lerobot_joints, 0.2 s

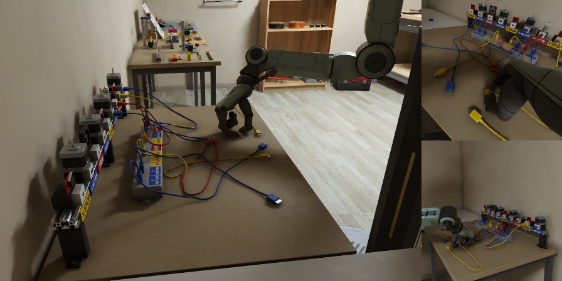R joints -24 -8 101 41 -79 -37, 325 288 -1, -37 16 -92, 41 91 0, 1, tips 20 39 128, 25 66 131, 8 53 78, -13 50 70. Torso joints 717. Base. Camera -262 1023 434, 62 -65 -43, -73 -69 -1
{"j1.pos": -24.0, "j2.pos": -7.9, "j3.pos": 100.5, "j4.pos": 40.7, "j5.pos": -78.6, "j6.pos": -37.3, "grip.pos": 1, "thumb_x.pos": 20.4, "thumb_y.pos": 39.5, "thumb_z.pos": 128.0, "index_x.pos": 24.6, "index_y.pos": 66.0, "index_z.pos": 131.2, "middle_x.pos": 8.3, "middle_y.pos": 53.0, "middle_z.pos": 78.1, "ring_x.pos": -13.5, "ring_y.pos": 49.6, "ring_z.pos": 69.9, "t1.pos": 717.3, "forward.pos": 0.0, "left.pos": 0.0, "turn_left.pos": 0.0}

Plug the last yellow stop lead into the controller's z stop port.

{"j1.pos": -24.3, "j2.pos": -7.8, "j3.pos": 101.4, "j4.pos": 41.0, "j5.pos": -78.8, "j6.pos": -38.0, "grip.pos": 0, "thumb_x.pos": 24.7, "thumb_y.pos": 60.8, "thumb_z.pos": 116.9, "index_x.pos": 29.8, "index_y.pos": 44.8, "index_z.pos": 116.3, "middle_x.pos": 8.3, "middle_y.pos": 53.0, "middle_z.pos": 76.9, "ring_x.pos": -13.4, "ring_y.pos": 49.9, "ring_z.pos": 68.7, "t1.pos": 717.2, "forward.pos": 0.1, "left.pos": 0.0, "turn_left.pos": 0.0}
